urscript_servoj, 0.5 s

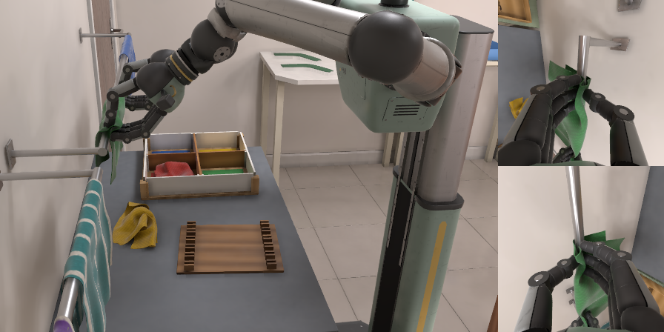R joints 131 -8 -120 96 -64 -24 14, 665 78 431, 88 1 -47, -47 1 -88, 1, tips 0 -10 143, 23 8 145, 0 9 146, -23 8 145. L joints 122 54 -106 113 -66 -21 -34, 668 267 436, 76 0 -65, 65 0 76, 3, tips 0 11 143, 23 -9 147, 0 -10 146, -23 -9 147. Torso joints 802. Base. Camera 572 1188 800, -15 -89 -44, -99 15 3
servoj([2.2894, -0.1343, -2.0996, 1.6770, -1.1176, -0.4125, 0.2502]) # right
rq_move(252) # right
set_thumb([0.000, -0.010, 0.143]) # right
set_index([0.023, 0.008, 0.145]) # right
set_middle([0.000, 0.009, 0.146]) # right
set_ring([-0.023, 0.008, 0.145]) # right
servoj([2.1250, 0.9348, -1.8473, 1.9696, -1.1463, -0.3746, -0.5951]) # left
rq_move(249) # left
set_thumb([0.000, 0.011, 0.143]) # left
set_index([0.023, -0.009, 0.147]) # left
set_middle([0.000, -0.010, 0.146]) # left
set_ring([-0.023, -0.009, 0.147]) # left
set_torso([0.802])
set_base([0.000, 0.000, 0.0000])

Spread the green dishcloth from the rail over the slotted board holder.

servoj([2.3083, -0.1360, -2.0872, 1.7025, -1.1358, -0.4050, 0.2750]) # right
rq_move(255) # right
set_thumb([0.000, -0.007, 0.142]) # right
set_index([0.023, 0.005, 0.145]) # right
set_middle([0.000, 0.006, 0.145]) # right
set_ring([-0.023, 0.007, 0.145]) # right
servoj([2.1358, 0.9445, -1.8433, 1.9887, -1.1607, -0.3709, -0.5841]) # left
rq_move(254) # left
set_thumb([0.000, 0.008, 0.142]) # left
set_index([0.023, -0.003, 0.145]) # left
set_middle([0.000, -0.006, 0.145]) # left
set_ring([-0.023, -0.004, 0.145]) # left
set_base([0.000, 0.000, -0.0006])
